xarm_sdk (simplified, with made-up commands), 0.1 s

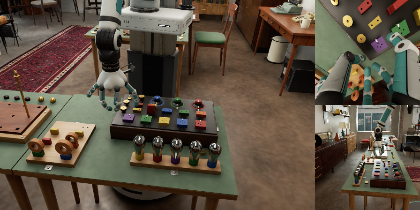R 547 51 137, -2 1 -100, 99 17 -2, 25, tips 0 -20 146, 78 -25 147, 12 17 146, -12 17 147, -112 -36 130. Base. Camera 1265 424 633, -82 -23 -53, -29 96 3
arm.set_servo_cartesian([547.2, 51.3, 136.8, -179.1, -0.6, 99.6])
arm.set_gripper_position(134)
arm.move_thumb(0.0, -19.9, 146.4)
arm.move_index(77.7, -25.2, 146.7)
arm.move_middle(12.1, 17.1, 146.2)
arm.move_ring(-12.0, 16.8, 146.6)
arm.move_little(-111.5, -36.0, 129.5)
base.move(0.0, 0.0, 0.0)

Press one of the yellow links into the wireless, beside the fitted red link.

arm.set_servo_cartesian([580.3, 6.5, 125.1, -179.7, 0.2, 99.9])
arm.move_index(78.0, -25.6, 147.0)
arm.move_middle(12.5, 17.6, 146.2)
arm.move_ring(-12.2, 16.9, 146.1)
arm.move_little(-111.7, -35.8, 129.5)
